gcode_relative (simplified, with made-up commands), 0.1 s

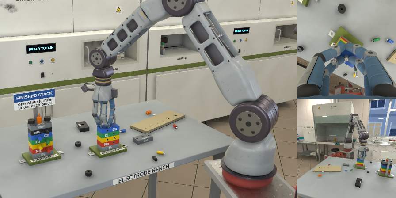R 691 -387 117, -1 1 -100, -53 -85 0, 0, tips 18 -8 146, 18 5 147, -18 12 147, -18 -12 147. Base. Camera 900 1036 699, -24 -91 -32, -97 25 3

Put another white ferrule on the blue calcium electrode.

G91 G1 X0.0 Y0.0 Z0.0 A0.0 B0.0 C0.0 S3.6
M100 (thumb) 0.0 -7.0 1.0
M100 (index) 0.0 9.0 2.0
M100 (middle) 0.0 7.5 1.0
M100 (ring) 0.0 -7.1 1.0
